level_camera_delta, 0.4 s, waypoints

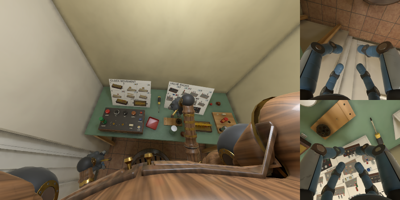R 232 793 427, 0 95 31, -10 -31 94, 45, tips 0 -32 179, 32 0 179, 0 32 179, -32 -1 179. L -418 956 37, -18 98 12, 78 22 -59, 59, tips 0 40 179, 39 0 179, 0 -39 179, -39 0 179. Base. Camera 991, 0 84 54, 100 0 0

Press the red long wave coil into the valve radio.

R664508497501548500499t500500499i500500500m500500500r500500500 L500500500500500500501t500500500i500500501m500500500r500500500 B500500500
